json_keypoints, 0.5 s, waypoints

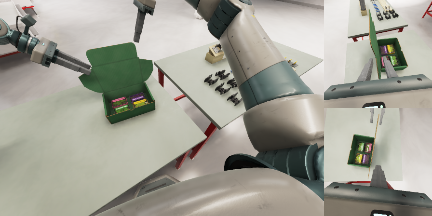R 748 -101 308, -3 38 -93, 100 9 1, 0. L 684 153 235, 3 -71 -71, -99 -9 5, 38. Base. Camera 127 -24 554, 58 -19 -79, -32 -95 0
{"right": {"points": [750.9, -146.6, 419.0, 737.8, -102.2, 307.9, 757.8, -100.4, 308.1]}, "left": {"points": [680.8, 237.4, 319.9, 654.9, 150.1, 236.5, 712.9, 155.2, 233.5]}, "base": [0.0, 0.0, 0.000]}

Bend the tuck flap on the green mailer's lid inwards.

{"right": {"points": [732.3, -34.6, 413.9, 718.3, 9.3, 302.7, 738.2, 10.9, 302.6]}, "left": {"points": [684.2, 207.9, 285.4, 657.2, 120.6, 202.4, 715.2, 125.1, 199.2]}, "base": [-0.1, -0.1, 0.000]}
